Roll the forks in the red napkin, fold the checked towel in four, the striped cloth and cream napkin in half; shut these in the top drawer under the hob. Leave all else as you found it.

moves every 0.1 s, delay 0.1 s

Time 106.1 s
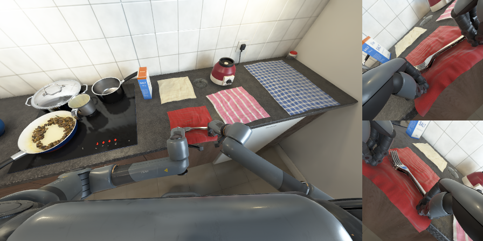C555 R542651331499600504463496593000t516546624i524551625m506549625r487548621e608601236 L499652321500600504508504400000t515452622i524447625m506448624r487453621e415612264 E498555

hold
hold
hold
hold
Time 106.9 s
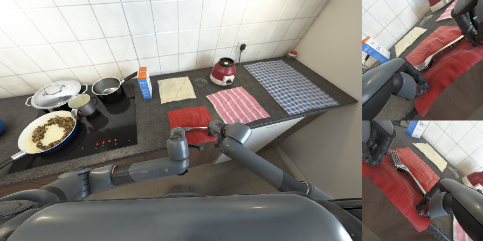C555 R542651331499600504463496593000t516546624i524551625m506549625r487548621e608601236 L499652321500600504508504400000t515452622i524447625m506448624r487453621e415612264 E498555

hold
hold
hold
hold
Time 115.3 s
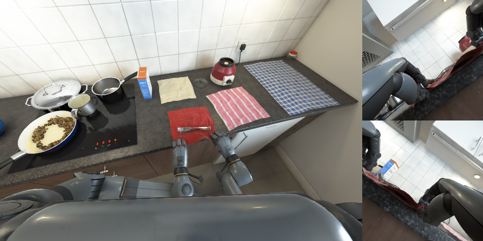C555 R544652327471557577480418554000t517542621i524555624m506553624r487552621e566611197 L499652316491557581506582443003t517462624i524442625m506442625r487446621e421615262 E498555

Rt502509497 Lt500500499i499505500m500506500r500506500
Li499505500m500506499
Li499506499m500506499
Rt502510497i499492497m500497499r500499500 L500500500t500499500m500502500
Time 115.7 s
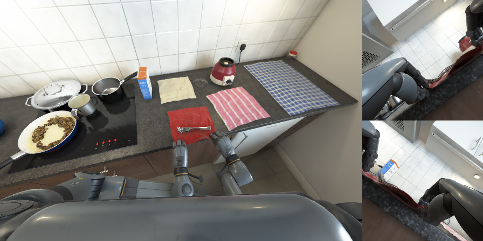C555 R544651327471557577480418554000t517542622i524555624m506553624r487551621e566611197 L499652316490557581506582443000t517462624i524447625m506449625r487452621e421615262 E498555

Lt501492498i500504498m500501499
Lt501485496i499506497m500502498
Lt502481493i499509496m500504497
R500496501496500499500r500499500 L499495501496500499500t502483494
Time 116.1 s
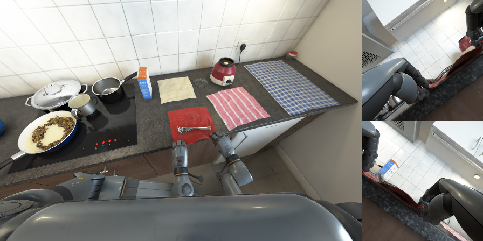C555 R544651327471557577480418554000t517543622i524556624m506553624r487550621e566611197 L499652316490557581506582443000t517461624i524447625m506449625r487453621e421615262 E498555

R500491503493500497500t502510496 L499490503492500499500t501488496i499508497m500504498
R499489504491500496500i499491497 L499488504491500499500t501490497i499507498m500503499e491495504
R499490504491500496500 L499489504491500499500t501489496i499508497e492495505
R500491505491500497500 L499490505490500499500t501488496m500504498
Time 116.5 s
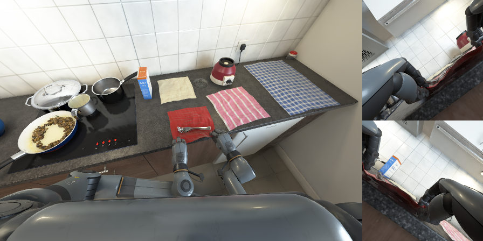C555 R544648328474567570476425562000t517543622i524556624m506553624r487549621e570610197 L499648317491566574508575434000t517461624i524447625m506449625r487453621e419613263 E498555

R499491505491500497500m500496499 L499490506490500499500t501486495i499509496
R499491506490500496500 L499491506490500499500t502485495
R498492507490500496500 L498492506490500498500t502484494i499510496m500505497
R498493508490500496500t502511496 L498492507489500498500t502484494i499511496
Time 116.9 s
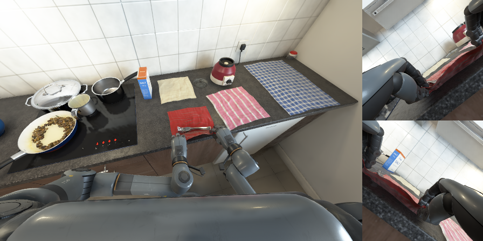C555 R543645330478577559473437572000t517542622i524555625m506553624r487549621e581608200 L498645319493577563509564423000t517460624i524447625m506449625r487453621e416612263 E498555

R498493508489500496500i499491497 L498492508489500499500
R498493508489500496500 L498493509489500499500m500505498
R498494508489500496500m500496498r500499500e534489532 L499494509489500499500
R498495509489500496500 L499494509489500499500
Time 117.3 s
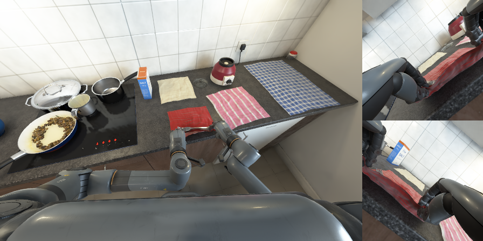C555 R542642333483587546470451582000t517542622i524555625m506553624r487549621e595606210 L498642322494587549510549413000t517460624i524447625m506449625r487453621e414611264 E498555

R498497509489500496500 L498495509489500498500e499496507
R497498509489499496500 L497496510488500498500
R497498510489499495500 L497497510488500499500
R497498511489500495500 L497497510488500499500
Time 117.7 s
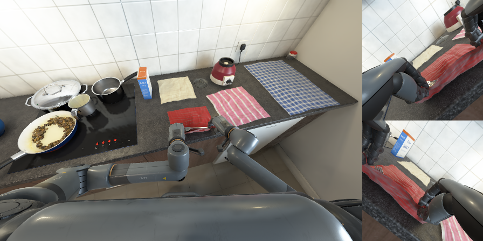C555 R541642337488594531467467588000t517542622i524555625m506553624r487548621e606601225 L497641326496594533511533406000t517460624i524447625m506449625r487453621e413609266 E498555

R497499511488500496500 L497497511488499499500
R497499511488500496500 L497497512488500498500
R497499511488500495500 L498498512488500498500
R497499511488500495500 L498498511487500499500
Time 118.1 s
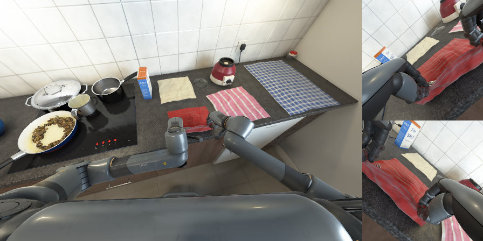C555 R540641341495599513465486593000t517542622i524555625m506553624r487548621e610598241 L496640330499599515511515402000t517460624i524447625m506449625r487453621e414609268 E498555

R497499511488500495500 L497499511487500499500
R497501511489499496500 L497499511488500499500
R497501511490499496500 L497500511489500499500e504495511
R497503510489500496500 L498501511489500498500
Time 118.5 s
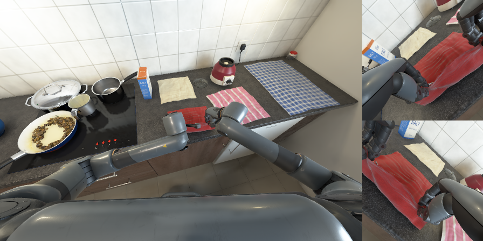C555 R539642345502600496464504593000t517542622i524555625m506553624r487548621e608597256 L495640334500600495511495401000t517460624i524447625m506449625r487453621e417608272 E498555

R496505510489500496500 L497502511489500498500
R497506511490500496500i499491496 L497503510489500499500t502484494
R497507510490500496500 L497504511489500499500
R497508510490500496500 L498504511489500499500
